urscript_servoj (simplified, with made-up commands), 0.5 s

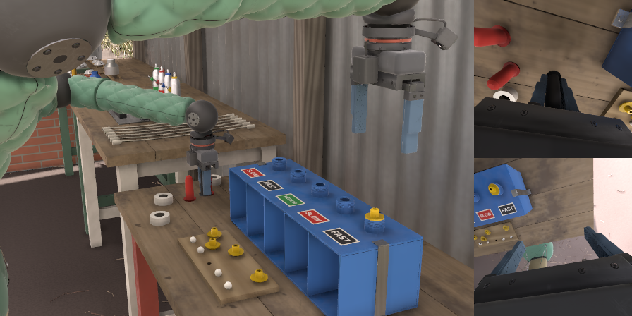R joints -23 133 32 96 128 -88 26, 721 -437 400, 0 0 -100, 0 -100 0, 110. L joints 103 62 -104 114 93 -84 51, 701 339 62, 1 0 -100, 0 -100 0, 22. Torso joints 478. Base. Camera 237 -1101 611, 35 89 -29, 93 -37 -2
right: servoj([-0.4002, 2.3129, 0.5632, 1.6693, 2.2417, -1.5364, 0.4459])
right: rq_move(0)
left: servoj([1.7918, 1.0809, -1.8238, 1.9923, 1.6301, -1.4683, 0.8984])
left: rq_move(205)
set_torso([0.478])
set_base([0.000, 0.000, 0.0000])

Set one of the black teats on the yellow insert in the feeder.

right: servoj([-0.4015, 2.3122, 0.5625, 1.6709, 2.2404, -1.5340, 0.4464])
left: servoj([1.9033, 1.0013, -1.7549, 1.9541, 1.7600, -1.5894, 0.9409])
left: rq_move(209)
set_torso([0.479])
set_base([0.000, 0.000, 0.0003])
